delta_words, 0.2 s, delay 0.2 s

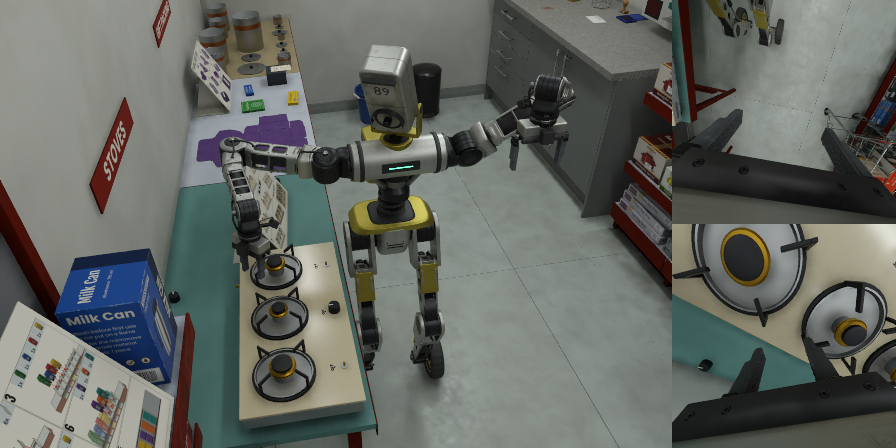R -316 1102 1222, -7 99 -9, 81 0 -59, 55. L 476 794 1254, 0 100 0, 99 0 13, 110. Base. Camera 1285, -4 61 79, 100 6 0

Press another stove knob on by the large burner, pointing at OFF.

R left 83 down 13 away 26 tipnear 2 cw 17 tipleft 3 L right 0 B500500500
